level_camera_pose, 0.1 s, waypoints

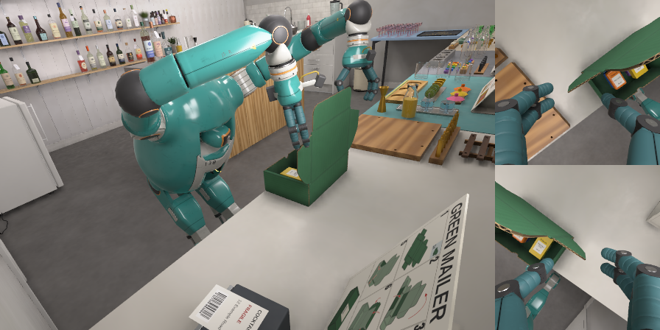R 94 282 663, 19 98 6, -4 7 -100, 64, tips 0 -42 146, 12 40 147, -12 40 147. L 311 280 910, -3 98 -20, -99 -6 -15, 65, tips 0 41 145, 12 -41 147, -12 -40 147. Base. Camera 1326, -5 47 88, 99 11 0
R524571416519598506496507400064t500500500i500500500m500500500 L578570477497598480401494485065t500500500i500500500m500500500 B500500500

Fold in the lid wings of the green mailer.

R527573419519598505497506400065 L575572473498598480401495484065
